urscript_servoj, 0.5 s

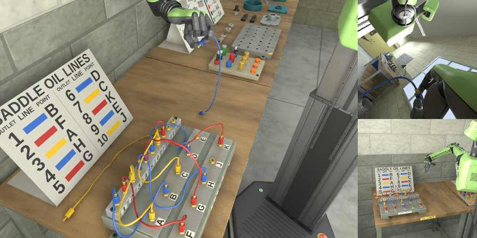R joints -30 94 92 81 44, 367 -318 354, 23 70 -68, -17 71 68, 1, tips 17 35 105, 19 58 107, 6 45 63, -10 43 56. Torso joints 869. Base. Camera 906 168 706, -52 -55 -65, -75 67 3
servoj([-0.5213, 1.6463, 1.6012, 1.4071, 0.7751])
rq_move(252)
set_thumb([0.017, 0.035, 0.105])
set_index([0.019, 0.058, 0.107])
set_middle([0.006, 0.045, 0.063])
set_ring([-0.010, 0.043, 0.056])
set_torso([0.869])
set_base([0.000, 0.000, 0.0000])

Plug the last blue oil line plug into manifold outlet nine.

servoj([-0.5120, 1.6333, 1.6048, 1.3960, 0.7962])
rq_move(255)
set_thumb([0.018, 0.052, 0.096])
set_index([0.022, 0.040, 0.094])
set_ring([-0.010, 0.042, 0.056])
set_torso([0.866])
set_base([0.000, 0.000, 0.0003])
